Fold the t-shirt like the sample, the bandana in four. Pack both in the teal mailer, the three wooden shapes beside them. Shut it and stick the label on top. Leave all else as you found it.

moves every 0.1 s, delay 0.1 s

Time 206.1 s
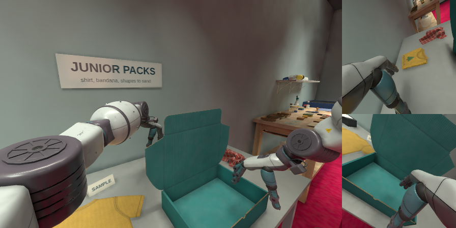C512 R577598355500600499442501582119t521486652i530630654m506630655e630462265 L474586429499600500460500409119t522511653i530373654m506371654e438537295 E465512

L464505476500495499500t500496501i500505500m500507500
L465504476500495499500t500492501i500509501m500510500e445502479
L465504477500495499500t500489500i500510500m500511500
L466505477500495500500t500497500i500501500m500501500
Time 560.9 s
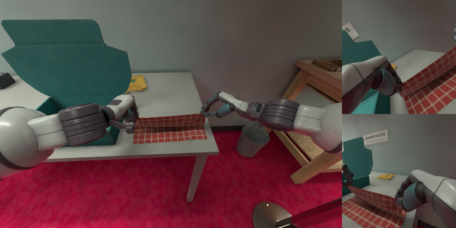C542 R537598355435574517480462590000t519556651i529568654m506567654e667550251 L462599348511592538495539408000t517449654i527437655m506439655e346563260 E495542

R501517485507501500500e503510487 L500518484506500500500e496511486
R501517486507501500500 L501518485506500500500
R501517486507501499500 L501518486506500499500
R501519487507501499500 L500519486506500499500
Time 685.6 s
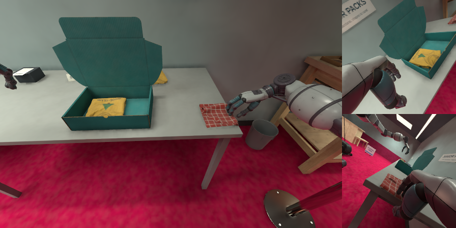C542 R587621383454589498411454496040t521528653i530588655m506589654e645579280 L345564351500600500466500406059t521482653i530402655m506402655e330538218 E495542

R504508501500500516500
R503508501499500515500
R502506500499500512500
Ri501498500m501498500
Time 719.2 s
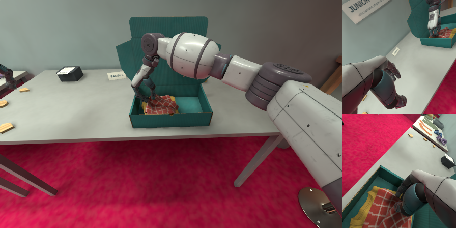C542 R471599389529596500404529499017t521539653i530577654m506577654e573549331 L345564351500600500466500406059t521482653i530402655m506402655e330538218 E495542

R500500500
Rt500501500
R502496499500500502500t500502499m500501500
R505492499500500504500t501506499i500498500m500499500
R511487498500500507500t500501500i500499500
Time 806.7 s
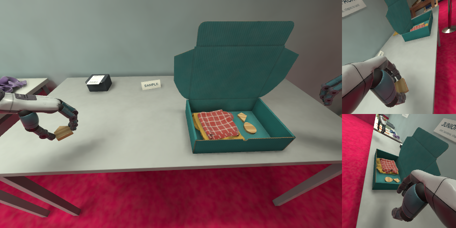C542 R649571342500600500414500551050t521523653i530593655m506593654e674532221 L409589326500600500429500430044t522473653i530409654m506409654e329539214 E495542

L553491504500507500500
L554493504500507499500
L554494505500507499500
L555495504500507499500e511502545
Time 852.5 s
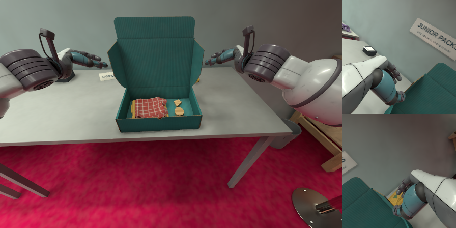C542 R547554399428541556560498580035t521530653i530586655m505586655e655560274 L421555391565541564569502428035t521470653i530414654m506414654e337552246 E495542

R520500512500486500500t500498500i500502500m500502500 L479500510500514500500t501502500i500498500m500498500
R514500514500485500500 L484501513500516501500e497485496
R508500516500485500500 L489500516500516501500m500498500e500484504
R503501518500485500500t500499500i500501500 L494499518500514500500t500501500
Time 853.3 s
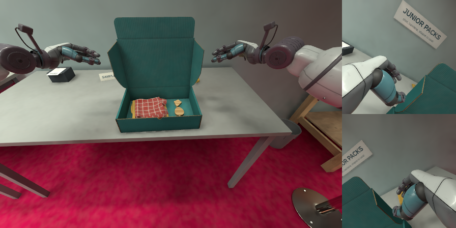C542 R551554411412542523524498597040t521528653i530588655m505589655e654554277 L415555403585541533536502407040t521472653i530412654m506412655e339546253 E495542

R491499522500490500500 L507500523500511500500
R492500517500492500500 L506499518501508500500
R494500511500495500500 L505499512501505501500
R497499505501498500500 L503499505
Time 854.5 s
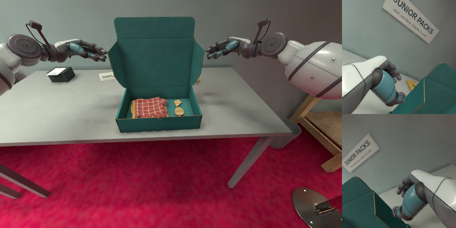C542 R547554418410542512512497599041t521527653i530589655m505589655e648556286 L419555411588542522524503403041t521473653i530411654m506411655e345551264 E495542

hold
R500500500
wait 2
R498500500 L502500500
R495500500 L505500501
R491500501 L509500501
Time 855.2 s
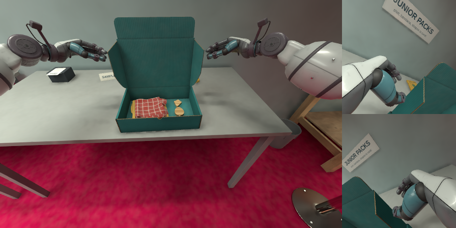C542 R547554418410542512512497599041t521527653i530589655m505589655e647556286 L419555411588542522524503403041t521473653i530411654m506411655e346551264 E495542

R489500501 L511500501
R487500501 L512501501
R487500500 L513501501
R488500500 L513501500
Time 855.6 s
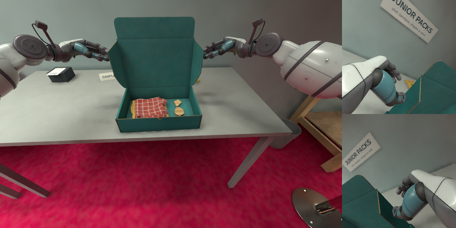C542 R542554419410542512512498599041t521527653i530589655m505589655e646556289 L424555411588542523524503403041t521473653i530411654m506411655e346550265 E495542

R489501500 L513500500
R488500500e497497505 L512499501e501494502
R487500499500499500500e497496505 L512499501
R487500499 L512500500
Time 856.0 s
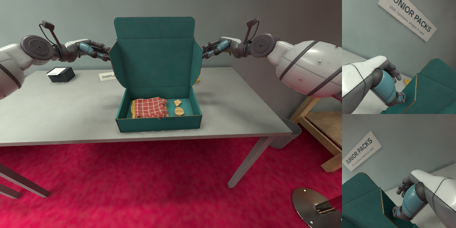C542 R537554418410542511511497599041t521527653i530589655m505589655e644555290 L429555411588542523524503403041t521473653i530411654m506411655e347548267 E495542

R487500499t501499500 L512500500
R487500499 L512500500t500501500
R488501499 L513500500
R488501499 L513500500
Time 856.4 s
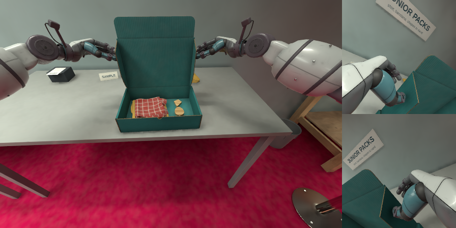C542 R532554418410542511511497599041t521527653i530589655m505589655e643555292 L434554411588542522523503403041t521472653i530411654m506411655e348548268 E495542

R488500498 L513500500
R488500498 L513501500
R487500498t501501501i500499500m500499500 L513500500t501499500i500501500m500502500
R486500499t501502500i500497499 L513500501t501497500i500502500m500501500
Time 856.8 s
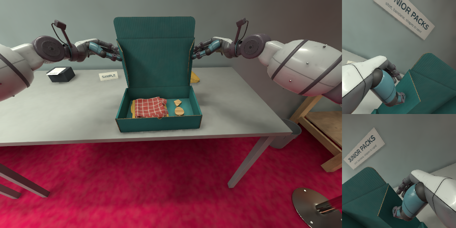C542 R527554417410542511511498599041t521527653i530589655m505589655e641555294 L439555411588542522523503403041t520473653i530411654m506411655e349547270 E495542

R486499500t501507499i500494499m500497499 L513499501t502492499i500504499m500503499
R487500500t502512497i500491498m501495498 L513500502t502485497i500509498m500505498e503494505
R488500500t502518496i500488498m501493498 L512500502500499499500t503478495i500514497m500508498
R490499501t503523494i500485496m501492498 L509500502t503476493i500516496m501508498
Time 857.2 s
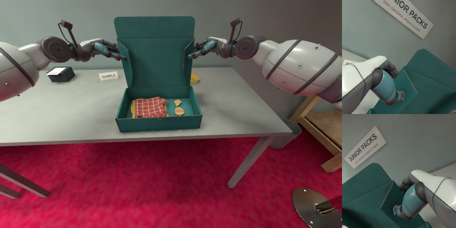C542 R522554417410542511511498599028t521535652i530583654m506585653e639555296 L444555412588542523524503403026t521463652i530417653m506416653e350545272 E495542

R492499501i500486496m500493498 L507499503i500514496m501508498
Ri500488497m500493499 Lt501490498i500511498m500506499
Rt501505499i500494499m500497500 Lt500500501i500504500m500502501
R500499500t500498502i500499501m500499501 Lt499504502i500500501m500499502
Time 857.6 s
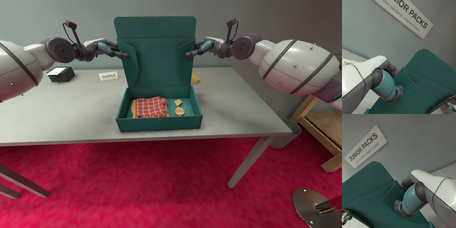C542 R520554417410542511511498599007t522547649i530573652m506577652e638556297 L446555413588541523524502403007t522452649i530426652m506423652e351545273 E495542

Rt499493503i500502502m500502502 Lt499504502i500499501m500500501
Rm500501501 Lt500505502i500499501m500500501
Rm500500501 Li500500501
Lt501503501
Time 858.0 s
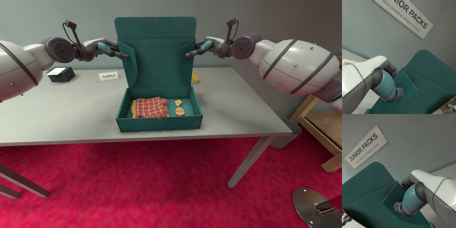C542 R520554417410542511511497599016t520540652i530576654m506578654e638556297 L446554413588541523524502403016t520458652i530423654m506421654e351545273 E495542

Rt501499500 Lt500503501i500500501m499500500
Rt501498501i500500501
Lt501502501i500499500
Rt501498501 Lm501500500
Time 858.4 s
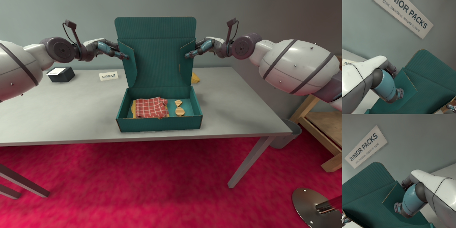C542 R520554417410542511511497599019t520538653i530577655m506578654e638556297 L446554413588541523524503403019t520461653i530422655m505421654e351545273 E495542

Ri500500499 Lt501501500
hold
hold
Rm499500500
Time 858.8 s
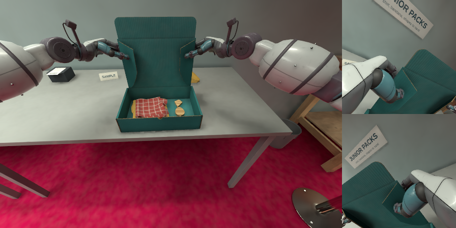C542 R520554417410542511511497599020t521537653i530577654m506578654e638556297 L446554413588541523524503403021t520462653i530421655m506421654e351545273 E495542

hold
L501501500
R499501498m501500500 L501501498
R502501497t500499500i500501500 L498501497t500501500i500499500m500499500
R510500499m501501500e506495495 L490500497
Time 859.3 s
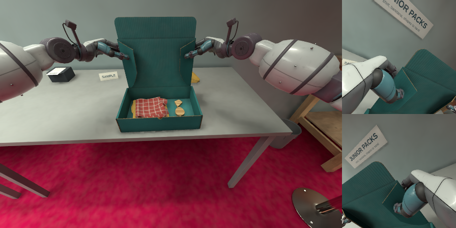C542 R520554417410542511511497599021t521537653i530578654m506579654e638556297 L445555412588541523524503403022t520462653i530421655m506420654e351545273 E495542

R517500501m500500499 L484500499
R519500503 L481500500
R517500503t500498500i500503500m500502500 L483500500t500502500i500497500m500498500
R516500502t500494500i500508500m500507500 L484501500t501507500i500493500m500493500
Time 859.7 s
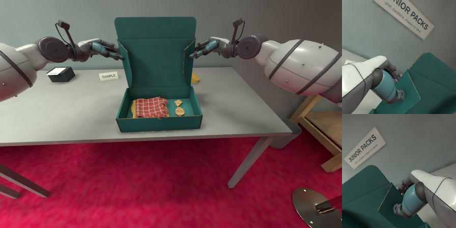C542 R527554417410542511511497599025t520534653i530579654m506580654e641555294 L439554412588541523524502403026t520464653i530419655m506419655e349547270 E495542

R515500502t501489499i500512500m500512500 L485501500t501512500i500489500m500490500
R514500502t501490499i500508500m500509500 L485500500t502512500i500492500m500493500
R514499502t501492499m500504500 L485500500i500497500
R515500501t501498500 L485500500t500501500e497500495
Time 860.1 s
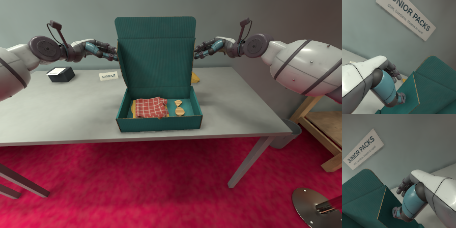C542 R533554418410542511511497599047t521523652i530590654m506591654e643555292 L433555411588541523524502403047t522477653i530409655m506409655e348549268 E495542

R515501501t500502500 L485500500t500498500e497499495
R515500502t500503501 L485500500
R514500502 L486500500t500498500
R511500501 L489500500
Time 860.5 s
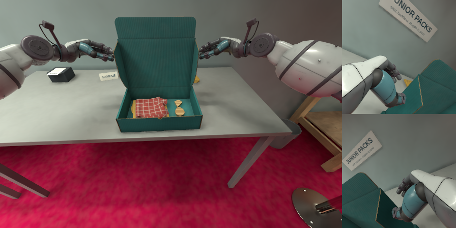C542 R539554419410542511511497599045t521525653i530590654m506591654e645556290 L426555412588541523524503403045t522475653i530410655m506409655e347549266 E495542

R507500501t500501500 L493500500
hold
hold
hold
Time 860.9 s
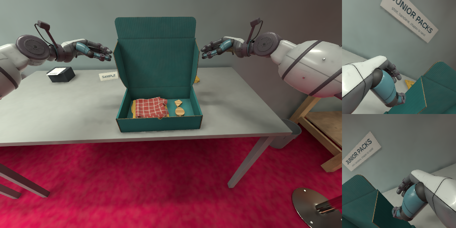C542 R541554419410542511511498599044t521526653i530590654m506591654e645556289 L425555412588541523524502403044t522474653i530410655m506409655e346550266 E495542

hold
L500500500
hold
R499501500
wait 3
R508495495501501496500
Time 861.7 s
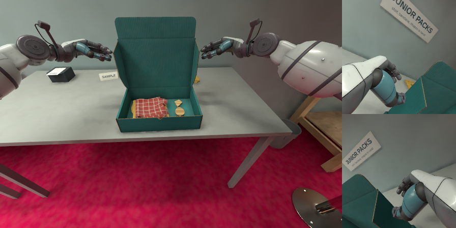C542 R541554419410542511511498599044t521526653i530590654m506591654e645556289 L425555412588541523524502403044t522474653i530410655m506409655e346550266 E495542

R515489489502501493500
R522479482504501488500t500503500i500499500
R522475477505501485500t500501500i500500501e517475482
R519470478506502483500t500502500i500499500
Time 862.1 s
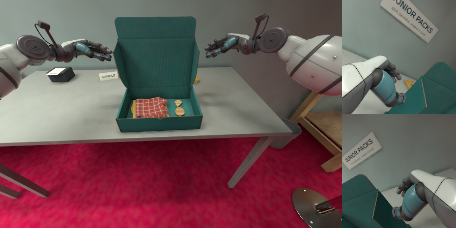C542 R548549414416552514512492599042t522527653i530589654m506591654e651549283 L425555411588541523524502403044t522474653i530410655m506409655e346550265 E495542

R512469481505502483500t500499500m499499500
R502467487505502482500
R493464491505502482500
R482462493505501483500t500502500i500499500e489476516
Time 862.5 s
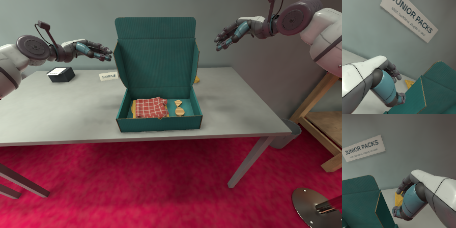C542 R552537408431569522512481597042t521527653i530589654m505590654e652541282 L425555412588541523524502403044t522474653i530410655m506409655e346550266 E495542

R476461494505501485500t500506499i500497500
R471461494504501486500t500501500i500501500
R469464494504502486500i500501500m500499500
R466467495504502486500
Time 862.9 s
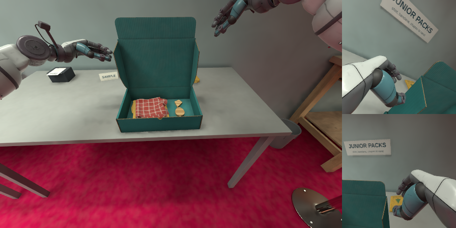C542 R543522405448581528509472596038t522530653i530588654m505590654e645531292 L425555412588541523524502403044t522474653i530410655m506409655e346550266 E495542

R463471495504502486500e473474527
R459476495505501486500e470472526 Le500499501
R456481495505501485500
R454491499505502486500
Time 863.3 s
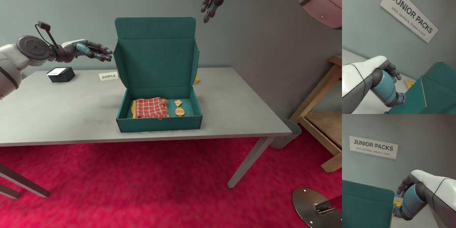C542 R528510403465587535504465593040t521528653i530589654m505589654e633520303 L425555412588541523524502403044t522474653i530410655m506409655e346549266 E495542

R453496504504502487500
R454501510503501489500e459483526
R456500514503501490500e459482523
R457500518503501491500e457485522
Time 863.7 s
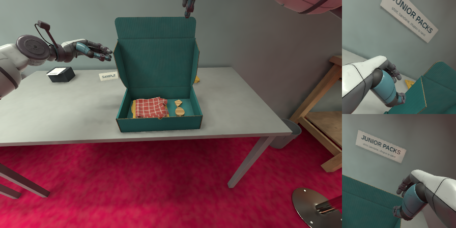C542 R510509406482590540500460592040t521528653i530589654m505589654e616513313 L425555412588541523524502403044t522474653i530410655m506409655e347549265 E495542

R458500520503501492500e455487521
R458501522503501493500e455489519
R460500521503501493500e456489516
R468500517503501494500
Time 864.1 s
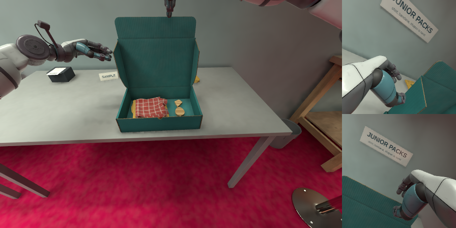C542 R493509414493590543496457590040t521528653i530589654m505589654e597508321 L425555412588541523524502403044t522474653i530410655m506409655e346549266 E495542

R478500512503500496500
R490500507
hold
hold
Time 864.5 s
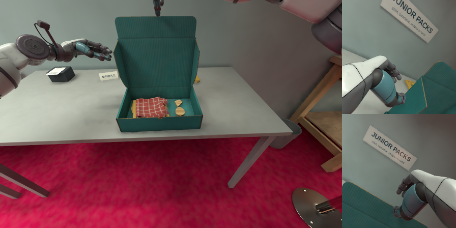C542 R485509418498589545494455589040t521528653i530589654m505589654e590506324 L425554411588541523524502403044t522474653i530410655m506409655e347549265 E495542

R501501500500500500500
Rt500501500i500499500m500499500
R499505500t500502500m501500500
R500509500t500507499i500497500m501499500
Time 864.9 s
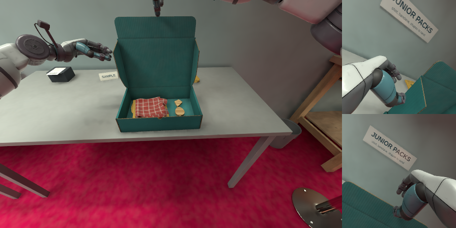C542 R485509418497589545494455589039t521528653i530588654m505588654e590507324 L425554411588541523524502403044t522474653i530410655m506409655e346549265 E495542

R501514501t500502500i500498500m500498500
R500516501t500503500i500496500m500496500
R499518500t500502500i500496500e503507501
R499518499t500503500m500496500e504505500
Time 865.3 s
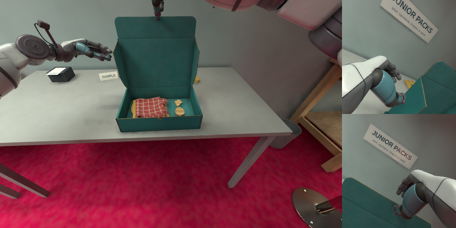C542 R485514419497589545494455589033t521532653i530586654m506586654e591510324 L425554411588541523524502403044t522474653i530410655m506409655e346549265 E495542

R500515499t500503500i500496500m500496500
R501514499t500503500i500496500m500495500
R501511500i500496500
R501509500t500504500i500495500m500495500
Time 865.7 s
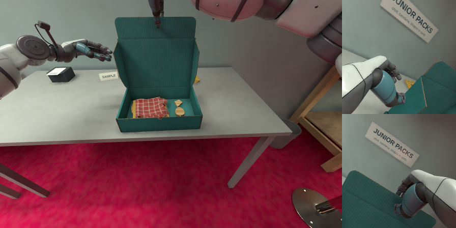C542 R485521418497589545494454589024t522536653i530580654m506580654e592513324 L425555412588541523524502403044t522474653i530410655m506409655e346549266 E495542

R500505499t500507500
Rt500505500i500496500m500496500
R500501500i500496500m500496500
Rt499503500i500496500m500496500
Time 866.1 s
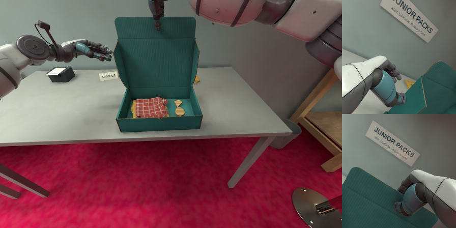C542 R485523418497589545494455589013t522542653i530575654m506576654e593514324 L425555412588541523524502403044t522474653i530410655m506409655e346549266 E495542

Rt499500500i500499500m500501500
R500500499t500508498i500496498m500498499
R500500498503500500500t500500501i500499500m500499500
R500501496507500500500t500501500m500501500
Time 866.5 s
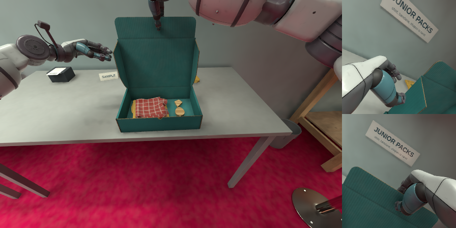C542 R485523418497589546494454589007t521545652i530571653m506574654e593514324 L425555412588541523524502403044t522474653i530410655m506409655e346549265 E495542

R501502494511500501500t501507498i500496499m500499500
R501502492514500501500t502518494i499488496m500494498e513509497
R501503491516500501500t502518494e513510497
R500504491517500501500t501515495e512512498
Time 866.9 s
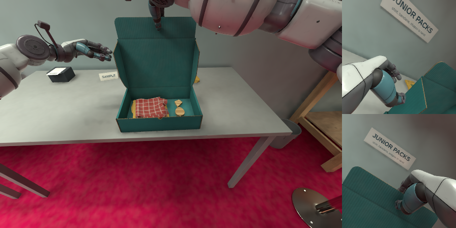C542 R485523416497580560495440580002t522547652i530569653m506570653e598518323 L425555411588541523524502403044t522474653i530410655m506409655e346549265 E495542

R500504491518500501500t501512496i500492498m500498500e510514498 Le500500500
R500506491518500501500t501510497i500494498m500499500e509517499 Le500502500
R501507492519500501500t501508497i500494498m500500499e508519499
R501508493519500501500t501506498i500495498m500501500e505520500
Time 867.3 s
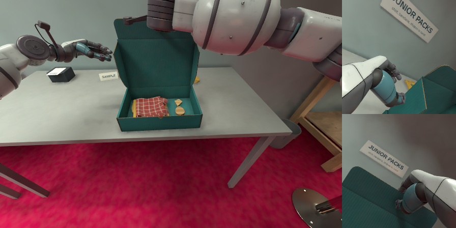C542 R486524413495564577496423563003t521547652i530571654m506570654e602524323 L425555412588541523524503403044t522474653i530410655m506409655e346549266 E495542

R501509493519500501500t501504499e504519500
R500510494519500501500t501505499
R500510495519500501500t501508498i500489497m500498499
R501512496519500501500t501509498i500488497m500497499
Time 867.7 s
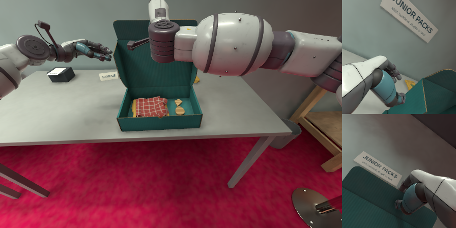C542 R486526410495545589497411545006t521547652i530575655m506572654e603529323 L425555412588541523524503403044t522474653i530410655m506409655e346549266 E495542

R501512497520500500500e499521501
R500512497520500500500e499519501
R500512498518500501500t501507498e495518502
R500512498516500501500t500506498i499490497m500499499e494518502
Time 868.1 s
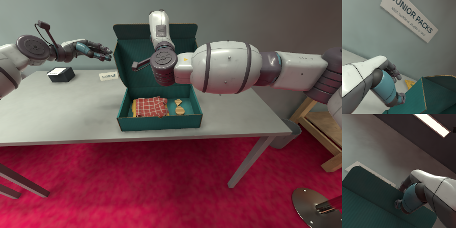C542 R486528407494518598499402518005t521547652i530574655m506571654e603539323 L425555412588541523524503403044t522474653i530410655m506409655e346549266 E495542

R500510499512500500500t500504498i499492497e497513501
R500508500507500500500t500503499i499492498e497508501
R500505501i500493498
Rt501505499i500490497m500498499
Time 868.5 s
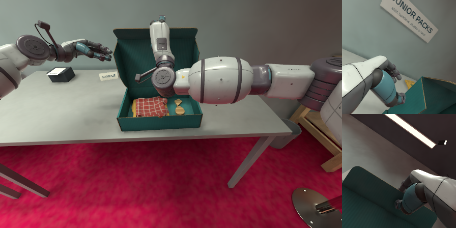C542 R486530406493504600500400504005t521547652i530573655m506572654e602543323 L425555412588541523524502403044t522474653i530410655m506409655e346549266 E495542

R500503502501501499500t501507498i500489496
Rt501506498i500491497
hold
hold
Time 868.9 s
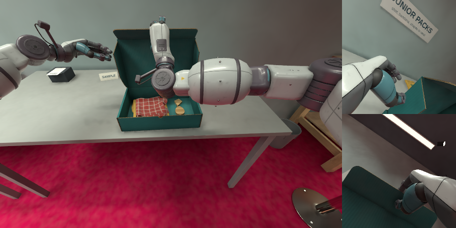C542 R486530406494504600500400504003t521547652i530571654m505571653e602543323 L425555412588541523524503403044t522474653i530410655m506409655e346549266 E495542

R499504500t501507498i499491497m501498499
R498506497500499500500
R498507497
R500508498
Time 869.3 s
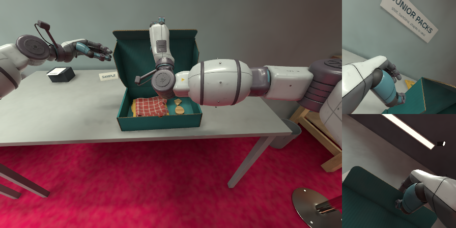C542 R485531405493504600500400504002t521548652i529571654m506571653e602543323 L425555412588541523524503403044t522474653i530410655m506409655e346549266 E495542

R500510499m500497499
R500511499
R500512499t501504499
R500512500m500496498
